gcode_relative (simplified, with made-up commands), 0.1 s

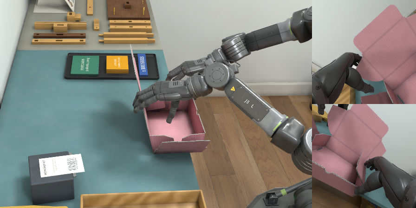R 554 -89 866, 34 2 -94, 94 0 34, 85, tips 15 0 126, 20 101 125, 4 99 125, -12 96 122, -28 96 107. L 686 145 951, 37 -8 -93, -90 21 -38, 87, tips 15 4 125, 20 -101 125, 4 -97 125, -13 -97 122, -27 -98 106. Base. Camera 868 1265 1722, -14 -82 -55, -99 13 5

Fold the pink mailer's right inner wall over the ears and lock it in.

T1 G91 G1 X0.3 Y-0.1 Z-0.2 A0.0 B0.0 C0.0 S82.3
T2 G91 G1 X-18.0 Y0.3 Z2.1 A0.0 B1.1 C-0.1 S84.1
